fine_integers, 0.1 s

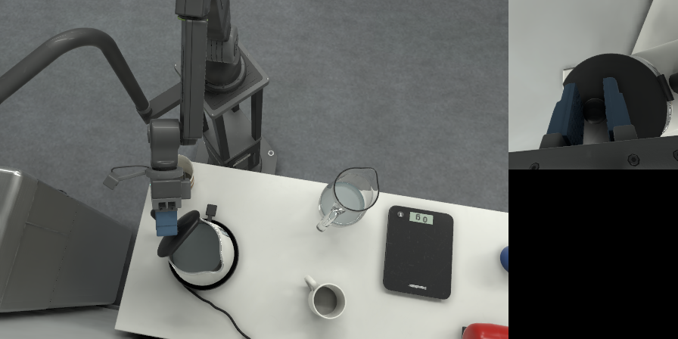R 308 -325 294, 72 -52 -46, -51 5 -86, 23. Camera 511 -259 1140, -22 16 -96, 58 81 0
30825,-32529,29379,-13738,20014,-13905,2278

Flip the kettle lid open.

29442,-32847,29330,-11702,20038,-14466,1285
